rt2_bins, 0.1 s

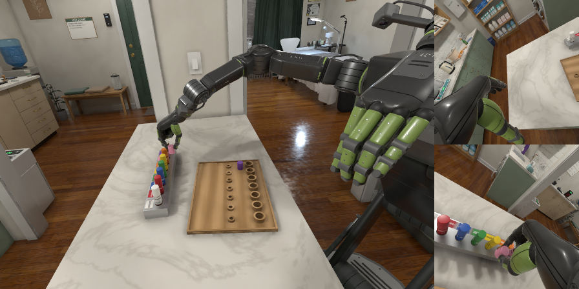R 628 -442 129, 3 -2 -100, 84 -54 4, 8, tips 15 31 123, 15 63 125, 7 45 63, -10 43 56, -22 42 51. L 448 128 335, 0 0 -100, -100 0 0, 96, tips 15 12 123, 21 -106 124, 4 -106 125, -13 -107 122, -28 -104 102. Base. Camera 746 290 511, -33 -81 -48, -91 41 -6

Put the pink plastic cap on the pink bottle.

0 129 112 130 128 128 128 255 128 128 128 128 128 128 128 128 128 128 128 128 128 128 128 128 128 128 128 128 128 0 128 128 128 128 128 128 128 128 128 128 128 128 128 128 128 128 128 128
